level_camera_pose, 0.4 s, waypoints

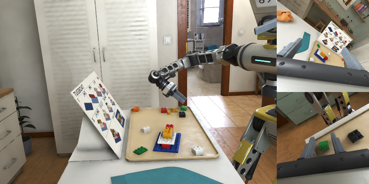R 232 398 1270, 74 61 -28, -35 0 -94, 43. L 355 48 660, -93 36 7, -9 -42 90, 110. Base. Camera 1263, -1 26 97, 100 5 0
R558600567574561472465500406043 L589512415407536507491458590110 B500500500

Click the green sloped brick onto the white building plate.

R558601569574561473466500406043
